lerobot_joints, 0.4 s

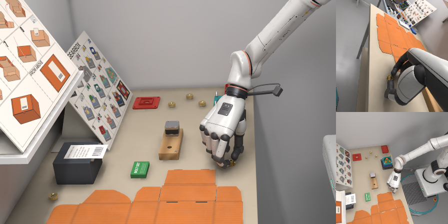R joints 15 4 135 44 52 -130, 468 38 804, 1 2 -100, 53 85 2, 8, tips 25 44 155, 26 85 157, 9 62 97, -14 57 87, -30 57 78. Torso joints 405. Base. Camera 423 1433 1677, 13 -89 -44, -99 -11 -9
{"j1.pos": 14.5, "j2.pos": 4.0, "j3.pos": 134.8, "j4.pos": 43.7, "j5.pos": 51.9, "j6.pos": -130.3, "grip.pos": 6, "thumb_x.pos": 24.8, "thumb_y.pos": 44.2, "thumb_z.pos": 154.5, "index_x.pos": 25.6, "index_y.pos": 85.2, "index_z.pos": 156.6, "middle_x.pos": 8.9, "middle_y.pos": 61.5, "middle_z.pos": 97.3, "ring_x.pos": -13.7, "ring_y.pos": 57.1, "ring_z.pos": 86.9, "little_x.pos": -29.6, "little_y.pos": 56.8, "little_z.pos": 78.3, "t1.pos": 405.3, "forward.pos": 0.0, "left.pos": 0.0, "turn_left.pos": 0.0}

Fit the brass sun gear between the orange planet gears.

{"j1.pos": 15.9, "j2.pos": 1.7, "j3.pos": 134.0, "j4.pos": 40.5, "j5.pos": 54.0, "j6.pos": -127.4, "grip.pos": 0, "thumb_x.pos": 24.7, "thumb_y.pos": 49.2, "thumb_z.pos": 153.5, "index_x.pos": 26.2, "index_y.pos": 81.1, "index_z.pos": 154.8, "middle_x.pos": 8.9, "middle_y.pos": 62.5, "middle_z.pos": 92.6, "ring_x.pos": -14.2, "ring_y.pos": 58.4, "ring_z.pos": 82.9, "little_x.pos": -30.1, "little_y.pos": 58.5, "little_z.pos": 74.1, "t1.pos": 405.4, "forward.pos": 0.0, "left.pos": 0.0, "turn_left.pos": 0.0}
